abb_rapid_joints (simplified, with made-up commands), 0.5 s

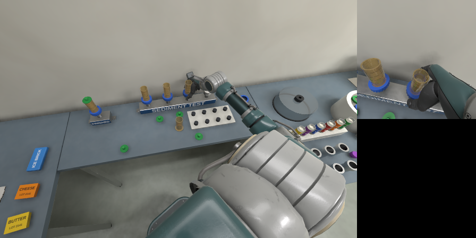R joints -7 45 10 95 42 -50 43, 513 -431 97, 26 34 -90, 80 -60 0, 56, tips 15 11 125, 24 82 126, 6 82 126, -10 40 62, -22 40 56. Torso joints 763. Base. Head -38 58. Camera 106 -49 710, 42 -33 -85, -62 -78 0
MoveAbsJ [-6.7,44.7,9.9,94.7,41.7,-49.7,42.9], v10, fine, tool0;
g_MoveTo 55.6;
Set_thumb [14.8,11.1,124.6];
Set_index [24.1,81.9,125.8];
Set_middle [6.3,81.5,125.6];
Set_ring [-9.8,39.8,62.3];
Set_little [-21.8,39.6,56.0];
Set_torso [762.5];
Set_base [0.0,0.0,0.0];
Set_head [-38.3,57.5];

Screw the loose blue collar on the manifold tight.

MoveAbsJ [-0.8,53.6,2.9,81.7,77.6,-47.9,2.1], v150, fine, tool0;
g_MoveTo 55.5;
Set_thumb [14.6,10.7,124.6];
Set_index [24.1,82.1,125.8];
Set_middle [6.3,81.6,125.6];
Set_ring [-9.8,40.0,65.7];
Set_little [-20.9,39.5,59.4];
